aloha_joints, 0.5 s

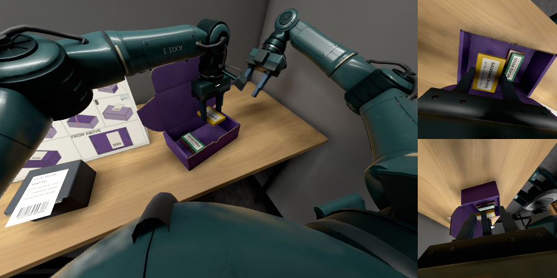R joints 87 49 -69 65 122 -108 -86, 498 -279 158, -26 58 -77, -92 -39 2, 50. L joints 104 -14 -96 56 -74 90 -87, 465 -136 113, 0 0 -100, -41 91 0, 54. Torso joints 321. Base. Head -16 48. Camera 105 -22 398, 65 -19 -74, -28 -96 0
[1.813, -0.237, -1.675, 0.976, -1.285, 1.568, -1.517, 0.49, 1.512, 0.859, -1.208, 1.136, 2.121, -1.892, -1.502, 0.45, 0.321, 0.000, 0.000, 0.000, -0.286, 0.831]

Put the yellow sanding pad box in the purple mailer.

[1.751, -0.241, -1.714, 0.984, -1.322, 1.511, -1.511, 0.47, 1.512, 0.859, -1.208, 1.137, 2.121, -1.892, -1.502, 0.45, 0.321, 0.000, 0.000, 0.001, -0.285, 0.830]
